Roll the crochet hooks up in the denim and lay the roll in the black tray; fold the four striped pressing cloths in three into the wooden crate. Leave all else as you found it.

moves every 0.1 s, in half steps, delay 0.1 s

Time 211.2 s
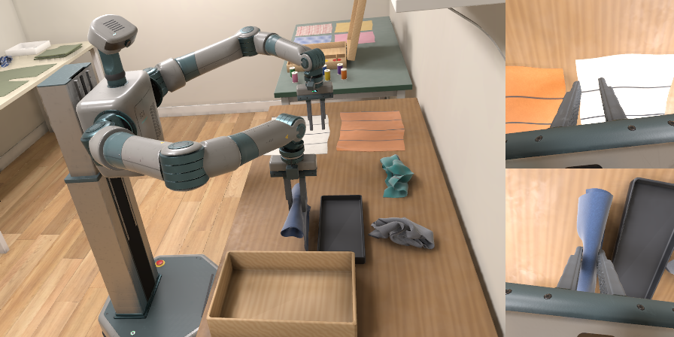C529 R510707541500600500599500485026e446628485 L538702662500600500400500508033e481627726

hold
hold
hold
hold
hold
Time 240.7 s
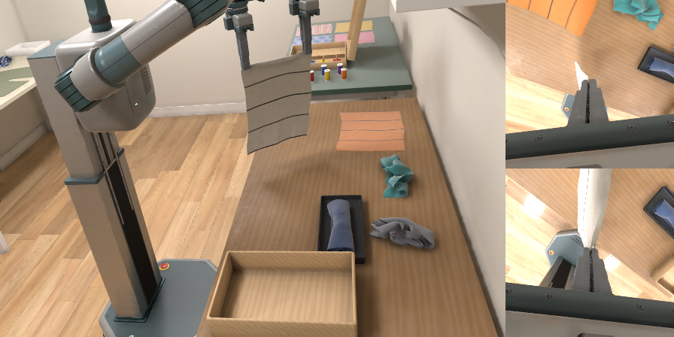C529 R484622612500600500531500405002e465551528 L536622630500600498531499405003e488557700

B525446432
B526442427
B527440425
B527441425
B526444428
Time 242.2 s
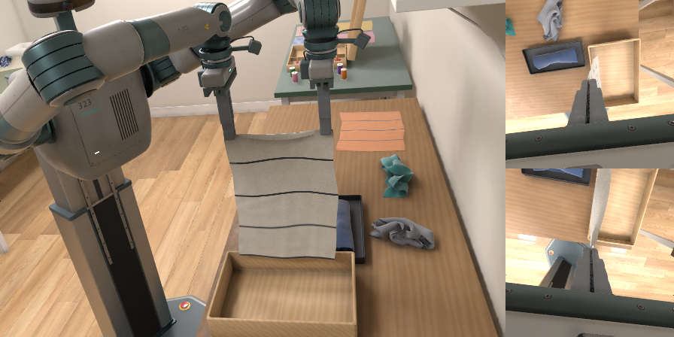C529 R474622501500600499484499401002e420551435 L529622493499600499485499401003e519557578

hold
hold
hold
hold
R497498501 L497498501
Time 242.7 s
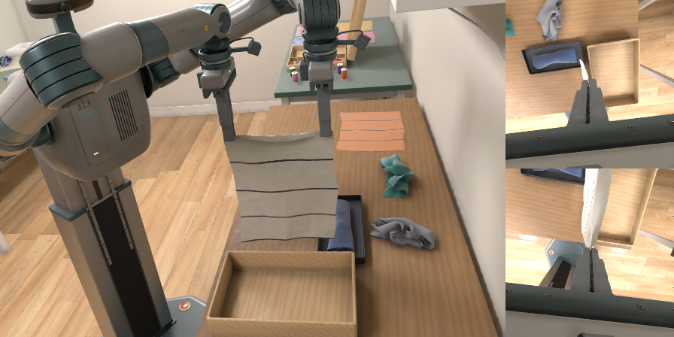C529 R474622500500600500484500401002e420551435 L529622492500600499485499401003e519557577

hold
hold
hold
hold
hold
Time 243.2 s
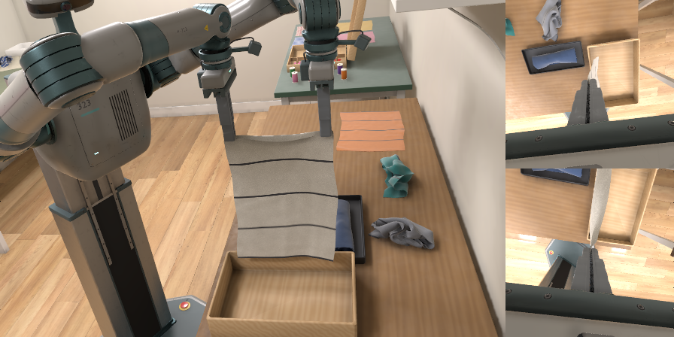C529 R474622499500600500484500401002e420551434 L528622492500600499485499401003e519557577

hold
hold
hold
hold
hold
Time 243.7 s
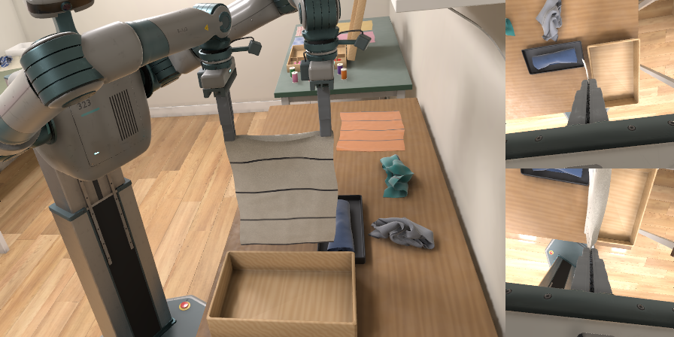C529 R474622500500600500484500401002e420551435 L529622492500600499485499401003e519557577

hold
hold
hold
hold
hold
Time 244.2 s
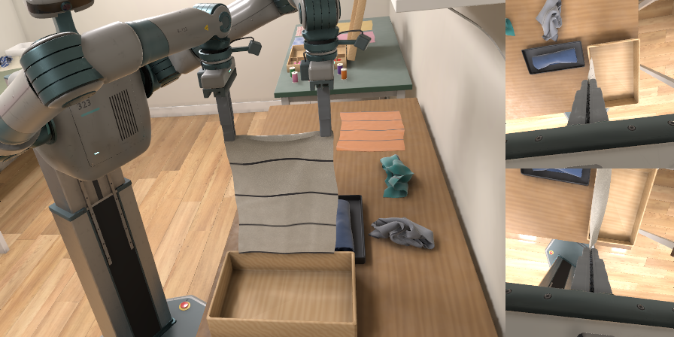C529 R474622500500600500484500401002e420551435 L529622492500600499485499401003e519557577

hold
hold
hold
hold
hold
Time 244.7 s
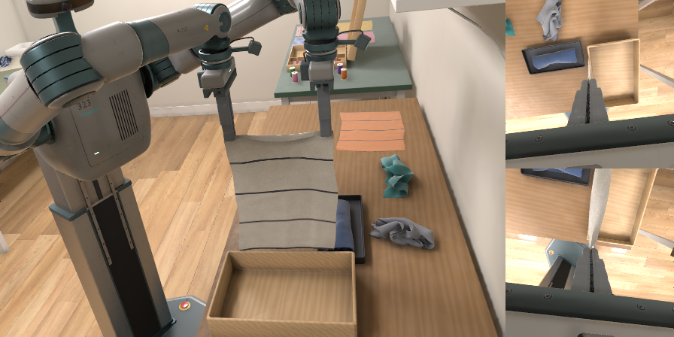C529 R474622500500600500484500401002e420551435 L529622492500600499485499401003e519557577

hold
hold
hold
hold
hold
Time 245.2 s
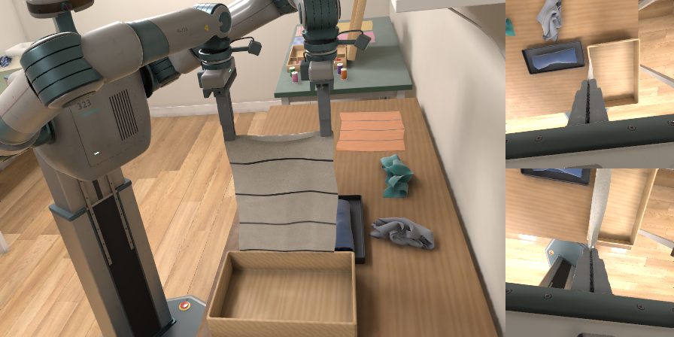C529 R474622500500600500484500401002e420551435 L529622492500600499485499401003e519557577

hold
hold
hold
hold
hold
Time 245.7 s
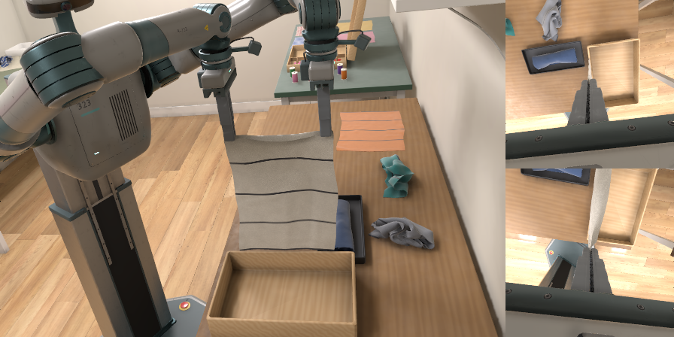C529 R474622500500600500484500401002e420551435 L529622492500600499485499401003e519557577

hold
R495504498 L495502498
R494512495 L492510494
R490522489 L490522487
R489530484 L488530482
R487538479 L486538476501502498500
R486542478 L486542472
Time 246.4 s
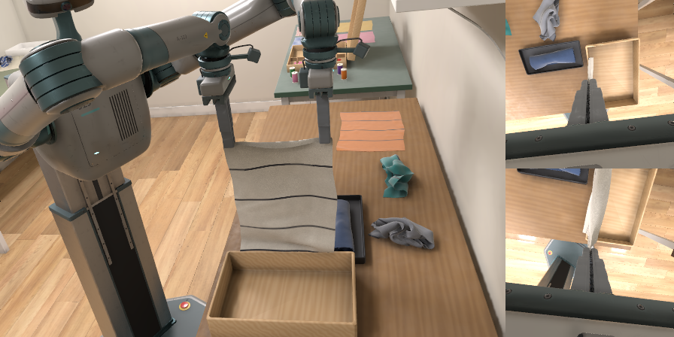C529 R473627497500600500484500401002e419554432 L527627489500600500485500401003e519560574

R487540475 L487542470
R487538475 L487538470
R490534474 L489532471
R491528472 L490528469
R490524469 L490526469
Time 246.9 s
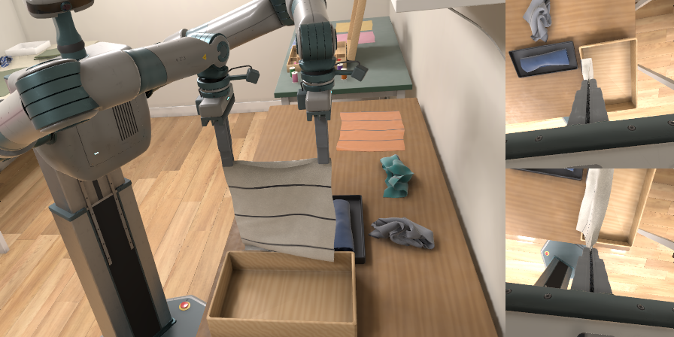C529 R471636491500600500484500401002e417559426 L525636482500600500484500401003e520564568

R490522467 L489522465e493512457
R490522463 L490520463e491510457
R488522462 L490520463
R489522460e482514477 L490522463
R489522460 L490522463
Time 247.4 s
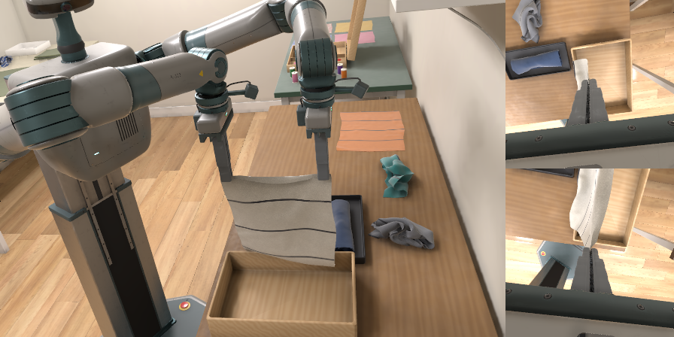C529 R470641483500600500484500401002e414563421 L524641474500600500484500401003e518566559

R490522463 L490522463
R490524463 L490522463
R492526464 L490526463
R490530463 L492528464
R490534463 L490534463
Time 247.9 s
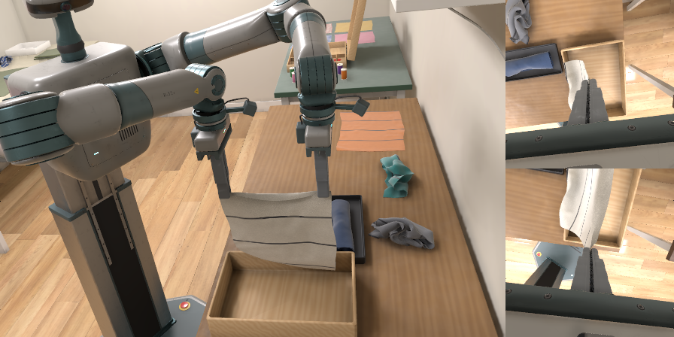C529 R468647475500600500484500401002e409567415 L523647466500600500484500401003e516570551

R489536460 L490538463
R489540460 L489540460
R489542460 L490542458
R490542458 L490542458
R492542459 L489542460e481532450
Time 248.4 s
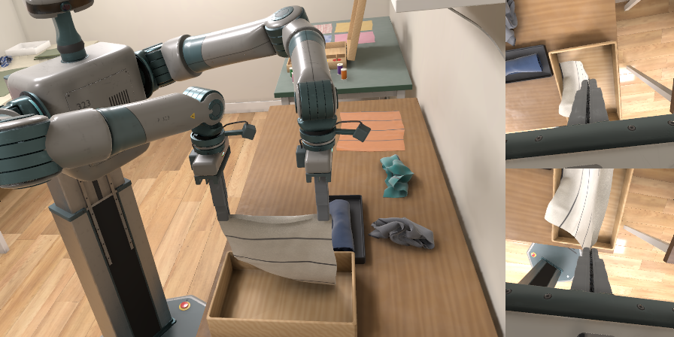C529 R467656466500600500484500401002e405574410 L521656457500600500484500401003e514577541

R491542461 L490542463e479530449
R490540463 L490540463
R490538467 L493538466
R493534471e488520488 L493534471
R494530475 L494528475
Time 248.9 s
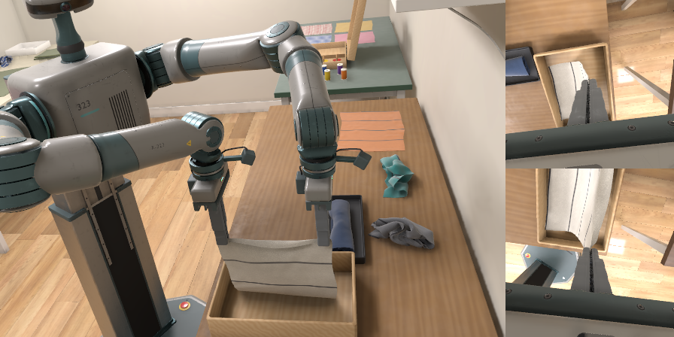C529 R465666457500600500484500401002e401580405 L520666448500600500484500401003e510583532

R494524480 L493524482
R496516485 L497516488
R498510490 L497512492
hold
L498500499
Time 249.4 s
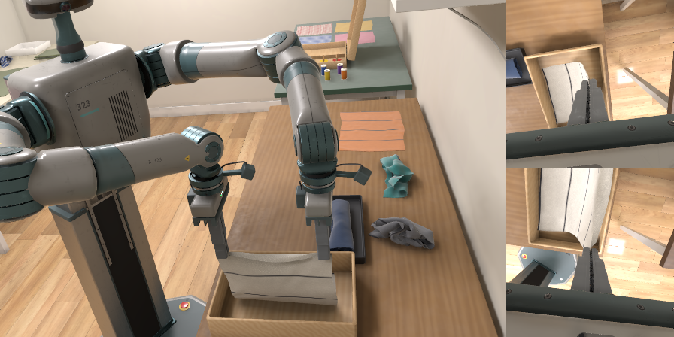C529 R465670453500600500484500401002e399582404 L519670445500600500484500401003e508586529

hold
hold
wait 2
R500498504
hold
hold
